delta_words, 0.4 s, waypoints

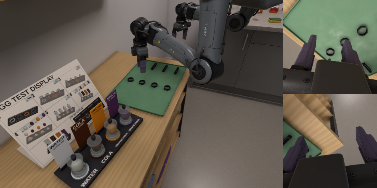R 254 528 1273, 0 100 0, 81 0 58, 94. L -20 478 811, 0 100 -1, -25 1 97, 50. Base. Camera 680, -3 63 78, 100 4 0

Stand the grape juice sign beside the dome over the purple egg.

R right 0 L right 75 down 12 away 87 cw 24 B500500500
